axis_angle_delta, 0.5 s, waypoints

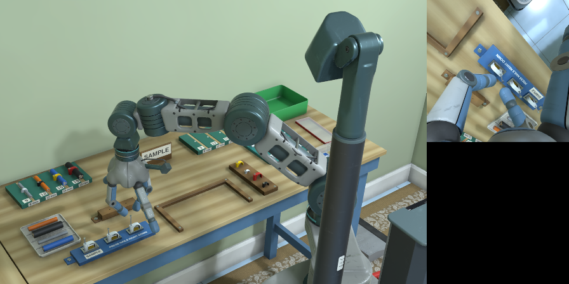R 533 300 88, 0 0 -100, -7 100 0, 15, tips 0 -17 158, 123 0 139, 0 17 158, -123 0 139. Base. Camera -676 832 1091, 72 -46 -52, -53 -85 3

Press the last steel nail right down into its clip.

position: 0.0 0.1 0.1; rotation: -0.01 -0.01 1.00 8.5; gripper: 0.4; thumb: 0.0 0.6 0.0; index: 0.0 0.0 -0.1; middle: 0.0 -0.5 0.0; ring: -0.1 0.0 0.0
base: 0.0 -0.1 0.0
